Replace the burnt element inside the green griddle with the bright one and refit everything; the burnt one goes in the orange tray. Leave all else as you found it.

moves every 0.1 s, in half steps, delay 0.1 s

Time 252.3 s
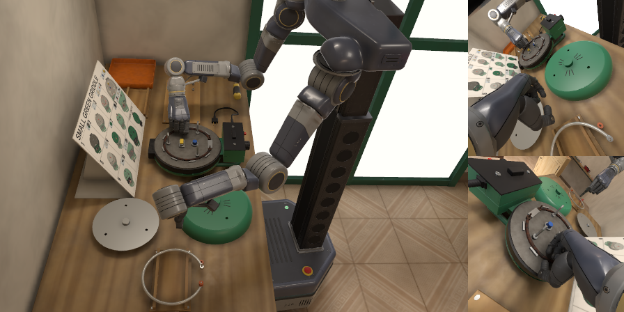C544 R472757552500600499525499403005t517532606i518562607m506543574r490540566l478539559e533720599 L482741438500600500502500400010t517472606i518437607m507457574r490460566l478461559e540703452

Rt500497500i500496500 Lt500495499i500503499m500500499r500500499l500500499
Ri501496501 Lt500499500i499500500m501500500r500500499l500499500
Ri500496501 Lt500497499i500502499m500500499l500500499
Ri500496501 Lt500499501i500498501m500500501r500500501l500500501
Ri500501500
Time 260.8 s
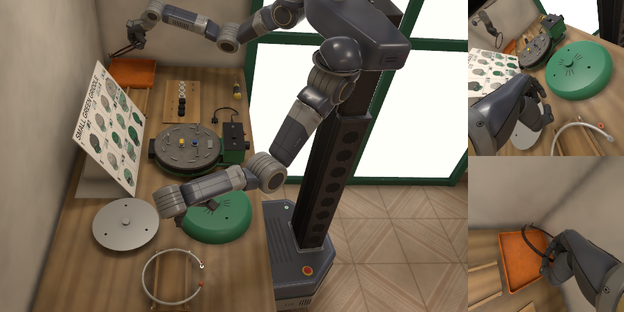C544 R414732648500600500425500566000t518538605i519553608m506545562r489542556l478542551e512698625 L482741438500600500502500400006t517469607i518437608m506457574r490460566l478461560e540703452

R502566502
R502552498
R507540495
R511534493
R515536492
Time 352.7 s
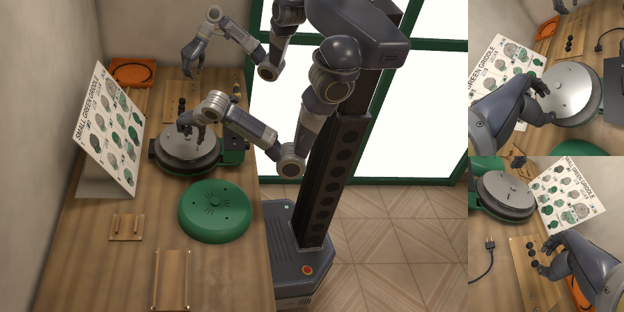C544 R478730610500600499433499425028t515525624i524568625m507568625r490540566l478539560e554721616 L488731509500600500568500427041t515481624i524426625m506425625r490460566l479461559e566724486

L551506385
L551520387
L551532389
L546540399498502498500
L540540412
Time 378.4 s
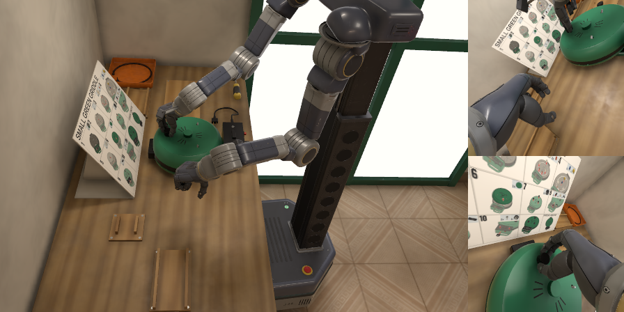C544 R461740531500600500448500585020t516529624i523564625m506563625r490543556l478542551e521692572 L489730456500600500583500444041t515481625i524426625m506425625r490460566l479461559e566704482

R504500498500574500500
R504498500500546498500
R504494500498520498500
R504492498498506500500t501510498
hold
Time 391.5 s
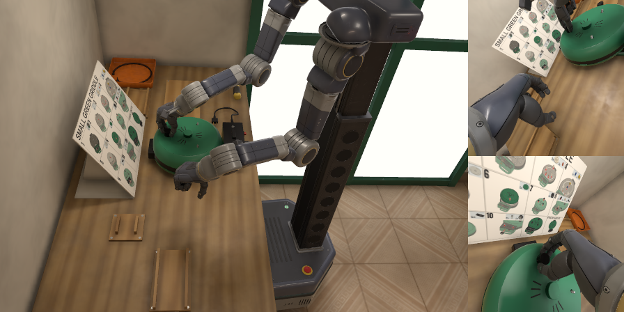C544 R461740531500600500431500573020t516528624i524563626m506564625r490543556l478542551e534699572 L489730455500600500583500444041t515481625i524426625m506425625r490460566l479461559e565704482

R504498502500584500500
R504498502500562498500
R506496503500534498500
R506496503500512500500t500511498i499494498m500494498
R504498502
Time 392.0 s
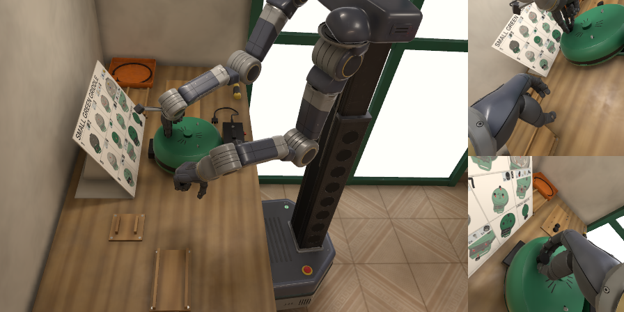C544 R461740531500600501484499599020t516528624i524563626m506564625r490543556l478542551e524686557 L488730455500600500583500444041t515481625i524426625m506425625r490460566l479461559e566704482

hold
Rt499509498i499494499m500495498
R504498502500496500500t500503499i499498499m500498499
R504498502500494500500t500499500i500501500m500501500
R504498502498486500500t500498500i500502500m500502500
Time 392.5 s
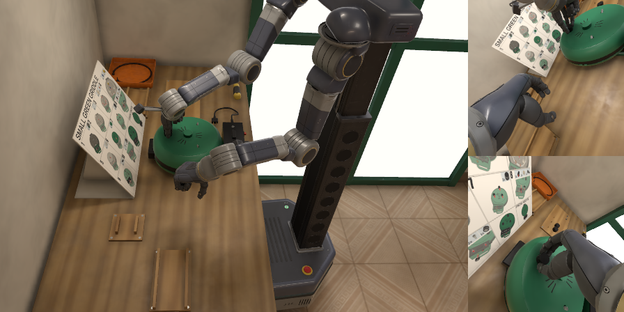C544 R461740531500600501483499599022t517528625i525564626m506565626r490543556l478542551e524686557 L489730455500600500583500444041t515481625i524426625m506425625r490460566l479461559e566704482

R502498502498472500500t500497500i500503500m500503500
R502500504500450500500t500496500i500503500m500504500
R500500504500426502500t499497500i499505500r500498503l500500502
R500500502500408500500i499503500r500498506l501498505
R502500502500398500500r500498506l500499503
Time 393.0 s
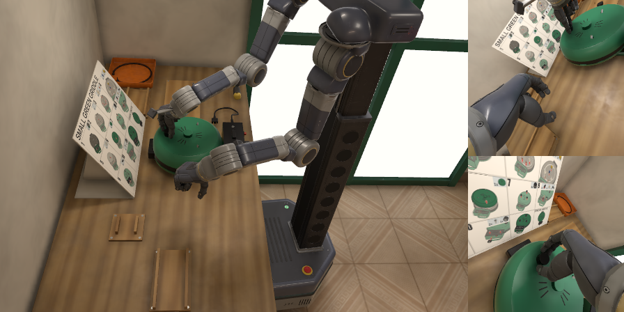C544 R461740531500600500440500580031t516524625i524570626m506569626r490541558l478542552e529694565 L489730455500600500583500444041t515481625i524426625m506425625r490460566l479461559e566704482

R502500502498394500500r500500503l501498505
R504498500498392500500r500500502
R502498500500394502500r500500502
R500498502500396502500r500500502l500500502e528512554
R502498502500400500500r500500502e504504553
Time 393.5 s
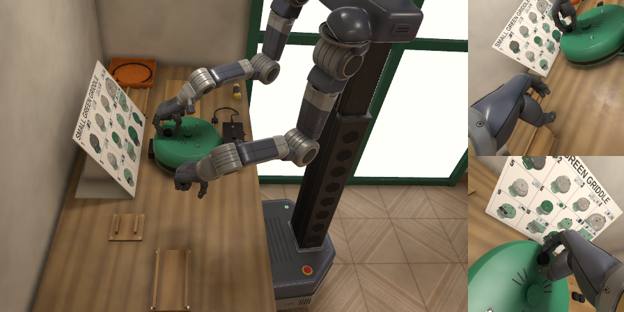C544 R461740531500600501402500482032t516523625i524570626m506570626r490540564l479539559e544704588 L489730456500600500583500444041t515481625i524426625m506425625r490460566l479461559e565704482

R502500502498402500500r500500502e482496548
R500500502498402500500
R500500504498406500500e451486527
R502500502500404500500
R500500504500398500500
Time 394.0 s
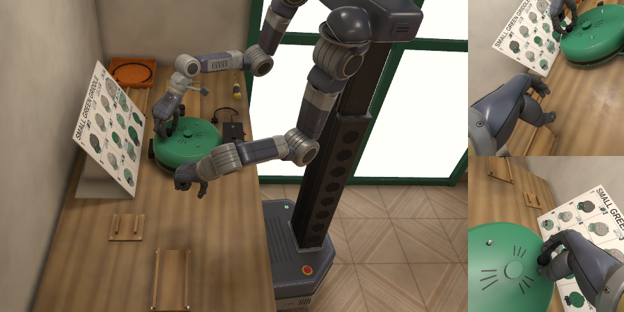C544 R462740531499600501455500411032t516523625i524570626m506570626r490540566l479539559e534701597 L489730456500600500583500444041t515481625i524426625m506425625r490460566l479461559e566704482

R500500502498394498500
R500498502500392498500
R502498502500392498500
R502496502500392498500
R502496502498400500500
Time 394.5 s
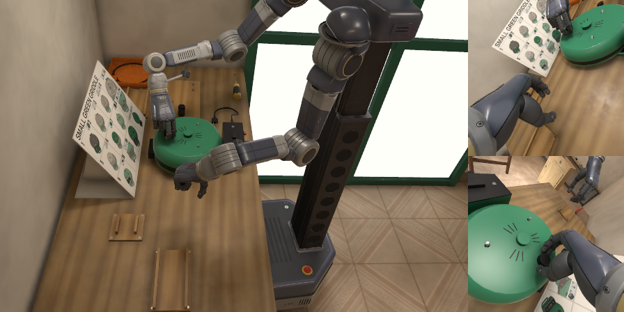C544 R461741531500600500545500411032t516523625i524570626m506570626r490540566l479539559e513690595 L489730456500600500583500444041t515481625i524426625m506425625r490460566l479461559e566704482

R502496500498422500500
R502496500500448500500
R504496502500476500500
R504498502500494500500
hold
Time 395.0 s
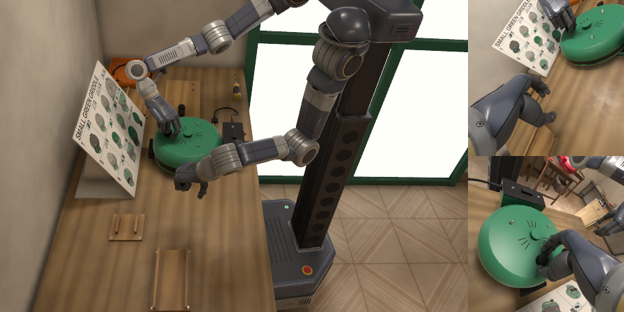C544 R461740531500600500584499445032t516523625i524570626m506570626r490540566l479539559e499675582 L489730455500600500583500444041t515481625i524426625m506425625r490460566l479461559e566704482

hold
Rt499506500i500493500m500494500
hold
R502498502500502500500t500506500i500493500m500494500
Rt500500499i500493499m500494499
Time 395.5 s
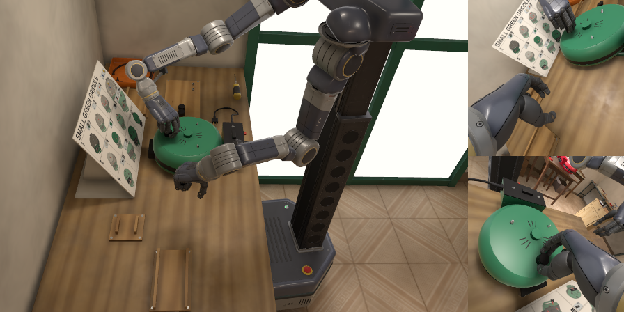C544 R461740531500600500584500445024t515526625i524564626m506565626r490540566l479539559e499675582 L489730456500600500583500444041t515481625i524426625m506425625r490460566l479461559e566704482

R504500500500504500500t500503499i500497499m500499499
Rt500508498i499496499m500498499
R502498502500506502500t501514497i499496498m500497498r500500497l500500498
R502498502500510502500t501516496i499494498m500495498l501500497
R504498502500522500500r500500497
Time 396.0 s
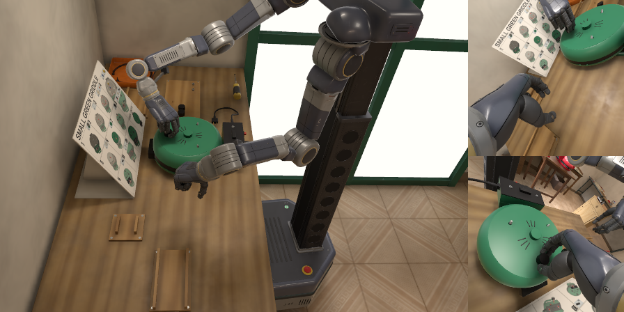C544 R461740531500600500580500440021t515527624i524562625m506563625r490540563l479539558e500677584 L489730456500600500583500444041t515481625i524426625m506425625r490460566l479461559e566704482

R504498500500538500500t501513497m500494498r500500497l501501497
R502498500500558500500t502513497r500500497
R502498500500576500500r500500497l500500498
R502498500500590500500t503512497m499495498r500500497l500500498
R502498500500600500500l500500498
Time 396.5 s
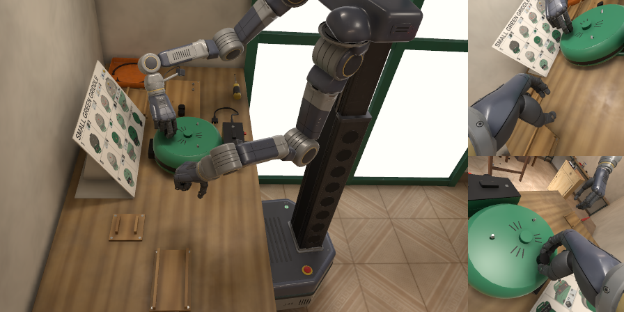C544 R461740531500600500532500405020t514528624i524562625m506563625r491540559l479540554e514690595 L489730456500600500583500444041t515481625i524426625m506425625r490460566l479461559e566704482

R502498500500604502500r500501498l500501498
R502498500500604502500t503513497m500494498l500501498
R502498500500602500500r499501499
R502498500500600500500r499501499l500501499
R502498500500600500500e559518477
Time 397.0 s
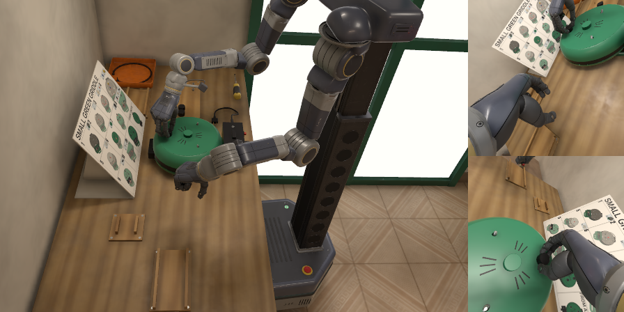C544 R461740531500600500446500416020t515528624i524562626m506563625r490541557l478541551e534701597 L489730456500600500583500444041t515481625i524426625m506425625r490460566l479461559e566704482

R502498500500600500500e547512463
R502498500500600500500i498493498r500502499e527506455
R502500500502600500500
R502500500502602500500e477492453
R502500502502604500500
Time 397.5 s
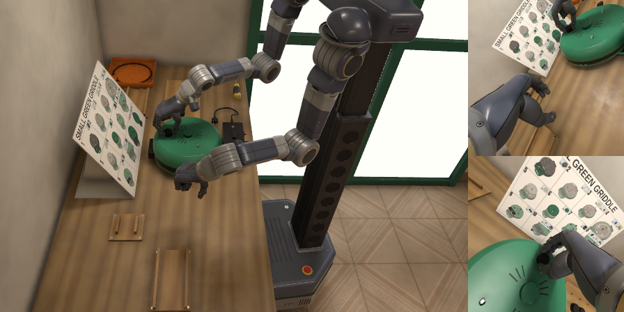C544 R461740531500600500400500496020t516528625i524563626m506563625r490543556l478542551e544704588 L489730455500600500583500444041t515481625i524426625m506425625r490460566l479461559e565704482

R502500502502606500500
R502498502502606500500
R502498502500606500500
R504500502500604500500t501512497
R504498502500588500500i499494498
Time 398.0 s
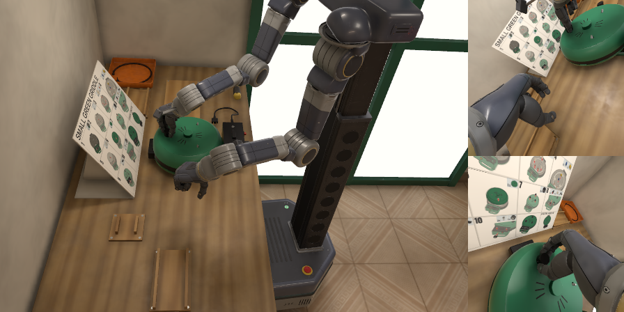C544 R461741531500600500444500583020t516528625i524562626m506563625r490543556l478542551e532696569 L489730455500600500583500444041t515481625i524426625m506425625r490460566l479461559e565704482

R504498502500568500500
R504498502500540500500t501509498i499495499m500496499
R504498502500514500500
Rm500495498
Rt501510498i499494498
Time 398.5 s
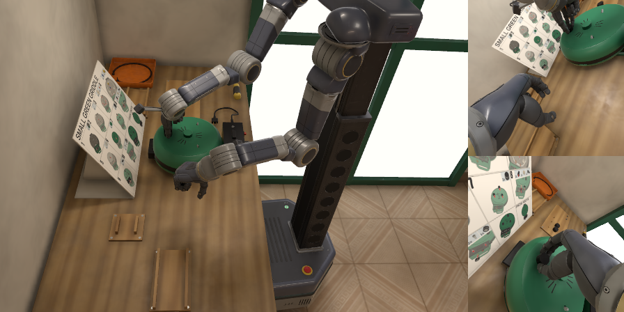C544 R461740531500600501484499599021t516528625i524563626m506564626r490543556l478542551e523686557 L489730455500600500583500444041t515481625i524426625m506425625r490460566l479461559e566704482

hold
Rt500504499i500497499m500498499
R502498502498496500500t500499500i500501500m500501500
R502498502498488500500t500498500i500502500m500502500
R502498502500478500500t500497500i499503500m500503500
R502500502500456500500t500496500i499504500m500504500
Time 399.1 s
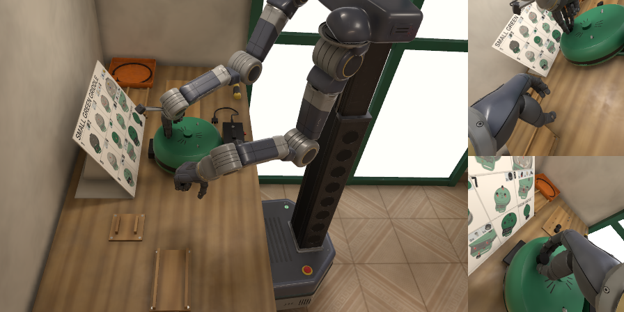C544 R461740531500600500475500597025t516526625i524566626m507566626r490543556l478542551e525688559 L489730455500600500583500444041t515481625i524426625m506425625r490460566l479461559e566704482

R500500502500432500500i500506500m500505500r500499502l500499501
R502500504500412502500t499499500i500504500m500503500r500498506l500499503
R502498502498398502500i500501500r500499504l500499503
R502498502500394500500r500498506l501498505
R502500502500394500500r500499505l500499503
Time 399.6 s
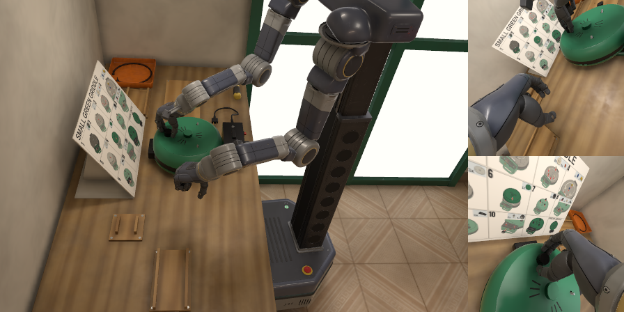C544 R461740531500600500416500554032t515523625i524570626m507570626r490542561l478540554e535699573 L489730455500600500583500444041t515481625i524426625m506425625r490460566l479461559e566704482

R502500500500394500500r500498503l500500503
R502498500500396500500r500500502l500500502e532512554
R500498502500398502500e508504551
R500498502498400502500l501500501e486498549
R500500502498404500500r500500501l501500501e467494541
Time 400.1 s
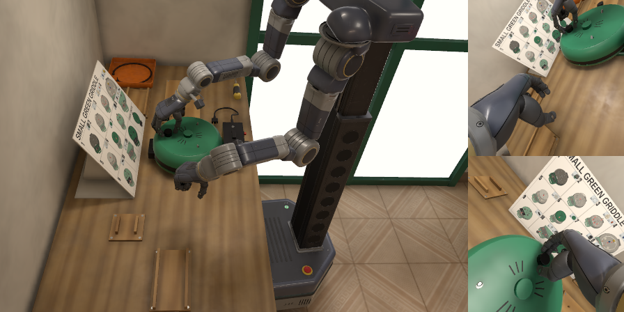C544 R461740531500600501413500450032t515523625i524570626m507570626r490540566l478539558e543704593 L489730456500600500583500444041t515481625i524426625m506425625r490460566l479461559e565704482

R500500504500406500500
R502502504500404498500
R500500502498398498500
R500498504498394498500
R500498504500392498500
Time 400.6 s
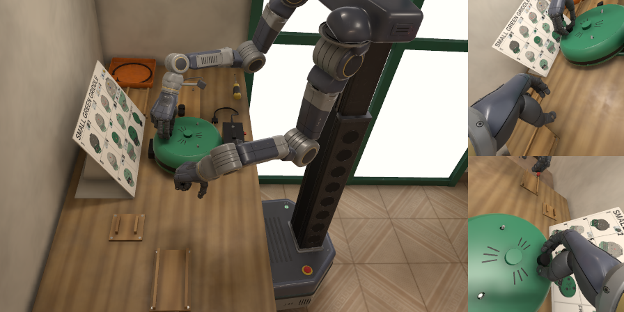C544 R461741531499600500480500402032t515523625i524570626m507570626r490540566l479539559e531700597 L489730456500600500583500444041t515481625i524426625m506425625r490460566l479461559e565704482

R502498502500392498500
R502496502500392498500
R502496502500398500500
R502496500498418500500
R502496500498442500500
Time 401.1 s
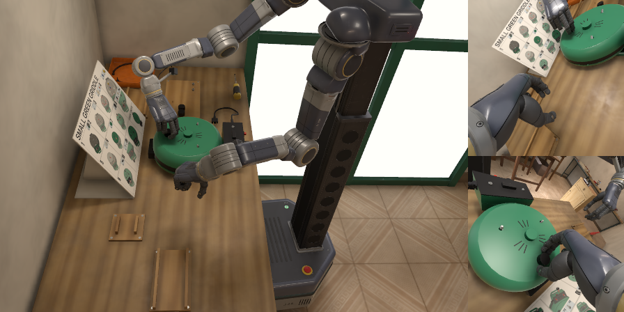C544 R461741531500600500571500430032t515523625i524570626m507570626r490540566l479539559e504682589 L489730456500600500583500444041t515481625i524426625m506425625r490460566l479461559e566704482

R502496502500470500500
hold
hold
hold
Rt500507500i500493500m500494500
